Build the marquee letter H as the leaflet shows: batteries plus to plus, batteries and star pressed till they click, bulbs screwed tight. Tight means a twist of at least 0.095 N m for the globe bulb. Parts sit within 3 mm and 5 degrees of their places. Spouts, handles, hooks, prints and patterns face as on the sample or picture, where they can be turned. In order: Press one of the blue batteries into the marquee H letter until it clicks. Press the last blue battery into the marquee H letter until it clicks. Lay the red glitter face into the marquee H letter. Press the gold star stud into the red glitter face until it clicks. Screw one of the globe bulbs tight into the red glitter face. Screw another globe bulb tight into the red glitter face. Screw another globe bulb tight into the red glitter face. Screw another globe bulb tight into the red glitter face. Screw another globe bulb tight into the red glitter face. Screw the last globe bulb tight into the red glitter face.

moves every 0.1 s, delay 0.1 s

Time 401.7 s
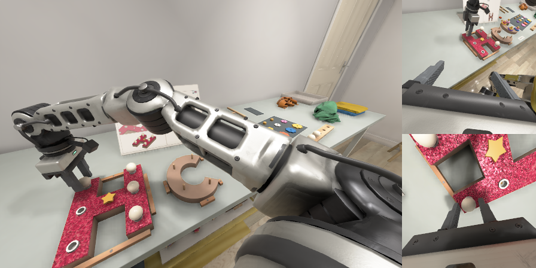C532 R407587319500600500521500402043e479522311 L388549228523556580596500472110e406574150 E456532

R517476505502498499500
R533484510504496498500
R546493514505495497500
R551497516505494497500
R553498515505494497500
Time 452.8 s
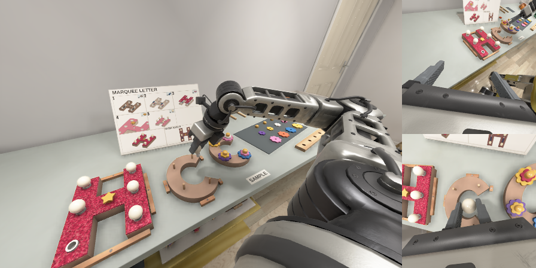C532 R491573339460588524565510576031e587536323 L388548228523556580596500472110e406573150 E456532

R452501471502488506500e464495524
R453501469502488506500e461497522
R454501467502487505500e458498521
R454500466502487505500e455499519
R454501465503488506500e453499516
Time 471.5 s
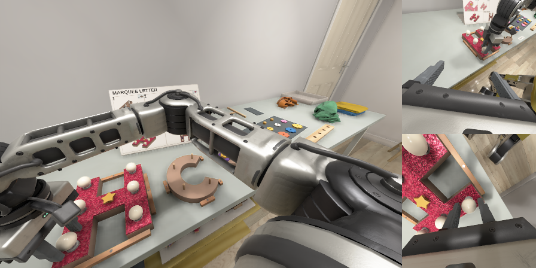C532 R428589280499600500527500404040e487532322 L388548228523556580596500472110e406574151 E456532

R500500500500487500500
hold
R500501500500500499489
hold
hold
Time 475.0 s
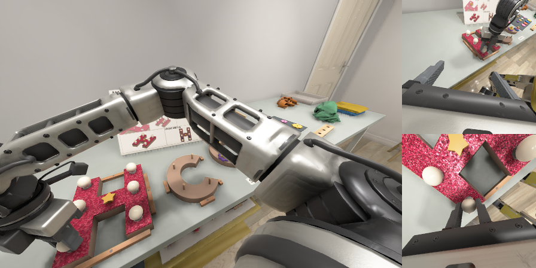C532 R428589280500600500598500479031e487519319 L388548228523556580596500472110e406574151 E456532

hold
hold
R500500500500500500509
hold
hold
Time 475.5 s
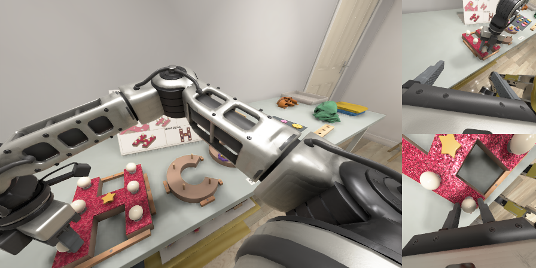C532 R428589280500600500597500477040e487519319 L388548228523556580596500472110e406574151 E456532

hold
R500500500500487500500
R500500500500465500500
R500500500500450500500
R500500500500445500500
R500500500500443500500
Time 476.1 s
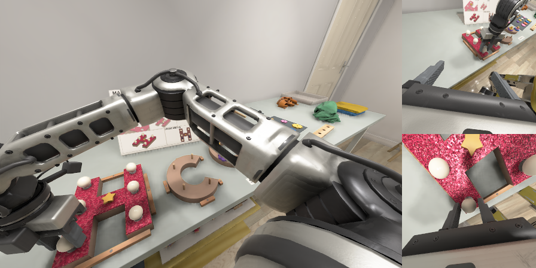C532 R428589280500600500595500530040e487522320 L388548228523556580596500472110e406574151 E456532

R500500500500443500500
R500500500500443500500
R500500500500443500500
R500500500500444500500
R500500500500444500500
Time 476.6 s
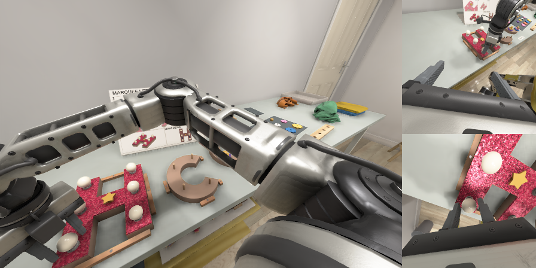C532 R428589280500600500532500595040e486525321 L388548228523556580596500472110e406574151 E456532

R500500500500443500500
R500500500500443500500
R500500500500443500500
R500500500500443500500
R500500500500444500500
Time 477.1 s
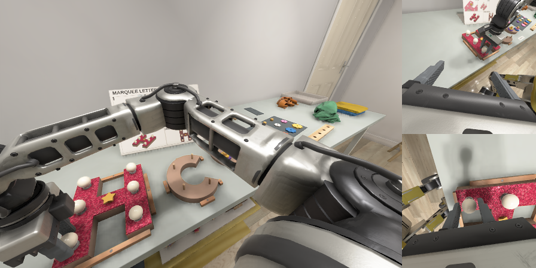C532 R428589280500600500427500568040e486528321 L388548228523556580596500472110e406574151 E456532

R500501500500444500500e501501501
R500501500500443500500
R500500500500443500500
R500500500500443500500
R500500500500444500500
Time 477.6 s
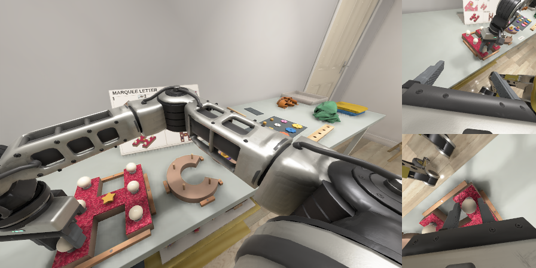C532 R428590280499600500404499472040e487530322 L388548228523556580596500472110e406574151 E456532

R500500500500444499500
R500500500500443499500
R500500500500443500500
R500500500500443500500
R500500500500443500500
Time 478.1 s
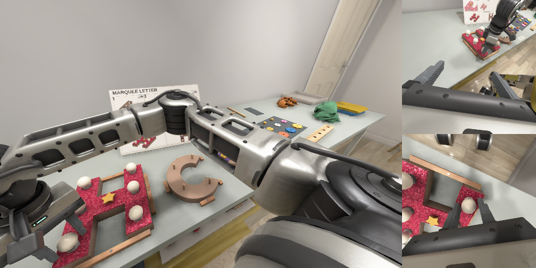C532 R428589280500600500476500403040e487532322 L388548228523556580596500472110e406574151 E456532

R500500500500443500500
R500500500500456500500
R500500500500478500500
hold
hold
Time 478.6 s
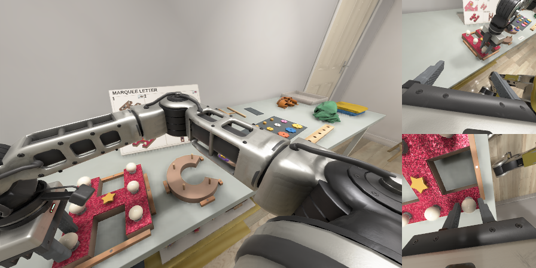C532 R428589280500600500546500411040e487532322 L388548228523556580596500472110e406574151 E456532

R500500500500501500489
hold
R500500500500500500500
hold
R500500500500512500500
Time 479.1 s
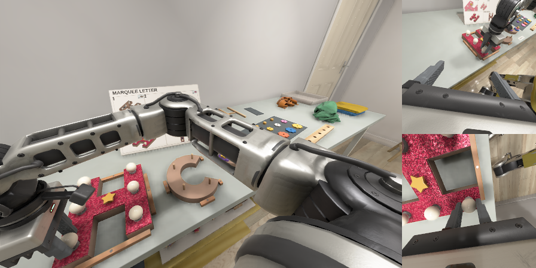C532 R428589280500600500545500411031e487532322 L388548228523556580596500472110e406574151 E456532

R500500500500535500500
R500500500500551500500e501494500
R500500500500556500500
R500500500500557500500
R500500500500557500500
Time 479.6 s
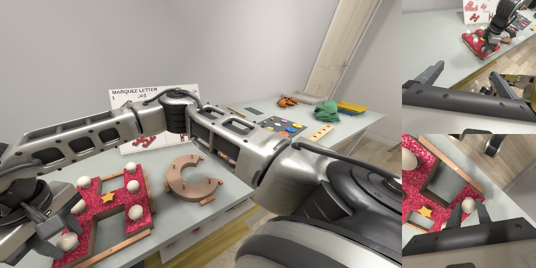C532 R428589280500600500473500404031e487530322 L388548228523556580596500472110e406573150 E456532

R500500500500557500500
R500500500500557500500
R500500500500557500500
R500500500500557500500
R500500500500557500500
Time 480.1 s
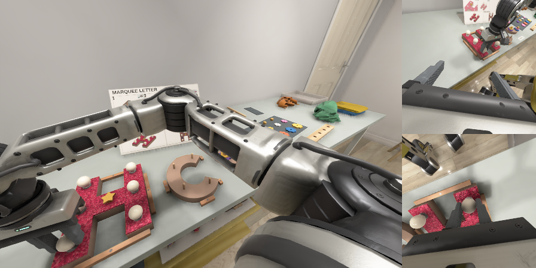C532 R428589280500600500403500475031e487529322 L388548228523556580596500472110e406573150 E456532

R500500500500557500500
R500500500500557500500
R500500500500557500500
R500500500500558500500
R500500500500558500500
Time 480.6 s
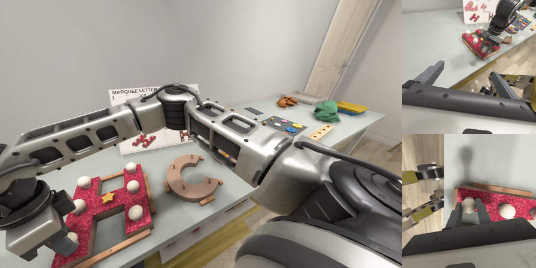C532 R428589280500600500430500571031e487528321 L388548228523556580596500472110e406573150 E456532

R500500500500557500500e500492499
R500500500500557500500
R500500500500557500500
R500500500500557500500
R500500500500557500500
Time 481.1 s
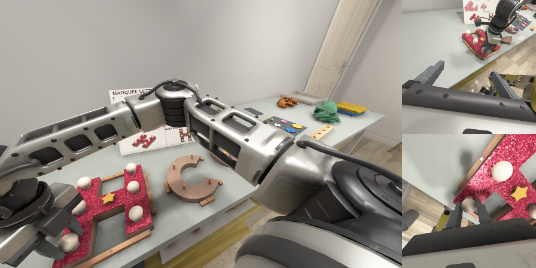C532 R428590280500600500537500593031e487525321 L388549228523556580596500472110e406574151 E456532

R500500500500557500500
R500500500500557500500
R500500500500557500500
R500500500500557500497
R500500500500558500506
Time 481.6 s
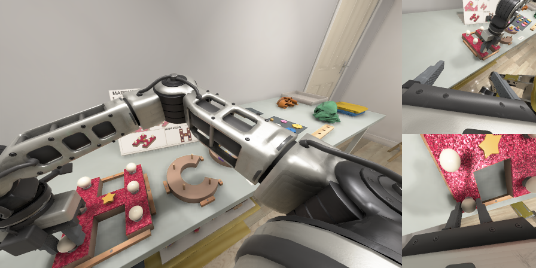C532 R428590280500600500599500516032e487522320 L388549228523556580596500472110e406574151 E456532

R500500500500559500500e500490497
R500500499500559500500
R500500501500546500500
R500500500500524500500
hold
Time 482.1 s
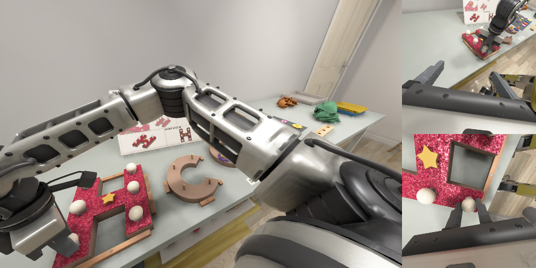C532 R428590280499600500579500439031e487518319 L388549228523556580596500472110e406574151 E456532

hold
R500500500500501500512
hold
hold
hold
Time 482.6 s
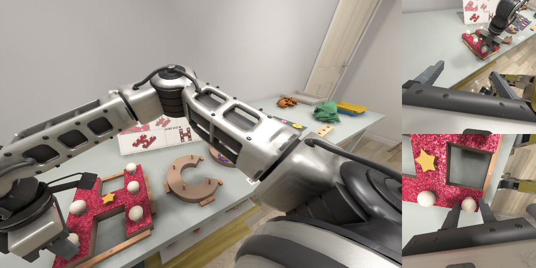C532 R428590280500600500578500437043e486518319 L388549228523556580596500472110e406574151 E456532

R500499500
R500493500
R500484500
R499475500500499501500
R498471500500497503500
R496473499501493506500
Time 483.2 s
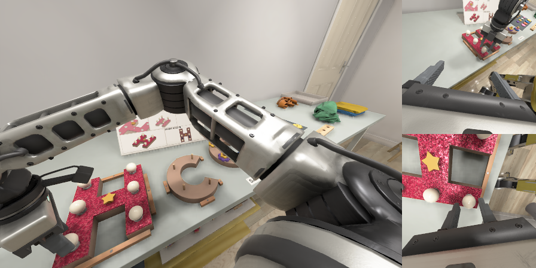C532 R428584280499600500578501438043e487515319 L388549228523556580596500472110e406574151 E456532

R493478499501489509500
R491481499502487511500
R491483499503486512537
R491483498504485513500
R491483499505485512500
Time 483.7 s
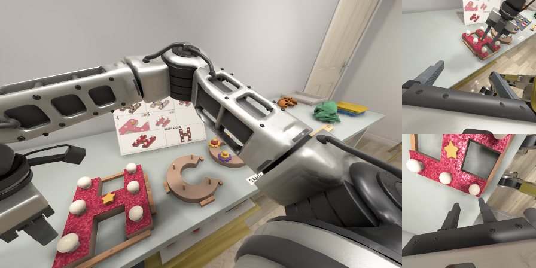C532 R424571279480598502588519457067e493509321 L388549228523556580596500472110e406574151 E456532

R490483499505486512500
R490482498505487512500
R491482498506487512500
R491482499507487512500
R491482499508487512500
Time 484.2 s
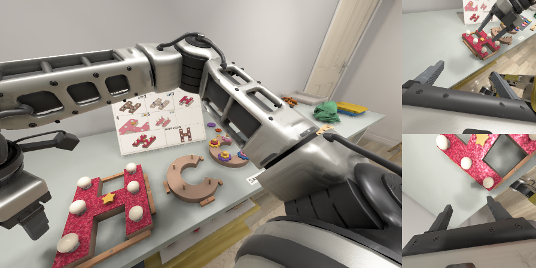C532 R419563279460592503590540480080e497506322 L388549228523556580596500472110e406574151 E456532

R491482499508487512500
R492483499508488512500
R492484499508489511500
R494487499507492508500
R496491499505495505500
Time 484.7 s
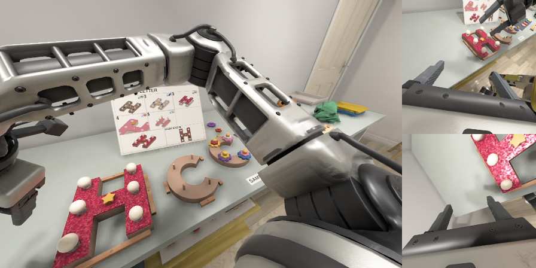C532 R414553278439579505579561510080e501503324 L388549228523556580596500472110e406574151 E456532

R498496499502497503500
hold
hold
R500500500
hold
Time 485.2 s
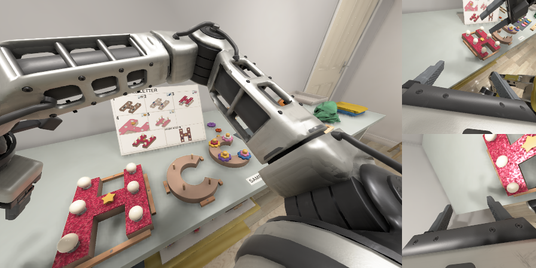C532 R413551278436576505576563514080e502503324 L388549228523556580596500472110e406574151 E456532

hold
hold
hold
hold
hold
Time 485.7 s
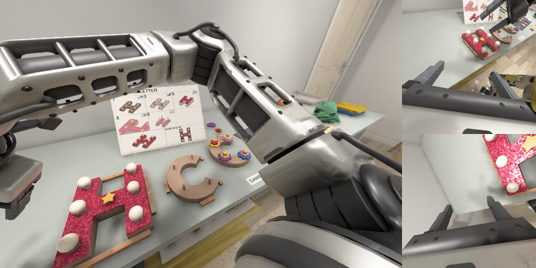C532 R413551278436577505576563514080e502503324 L388549228523556580596500472110e406574151 E456532

hold
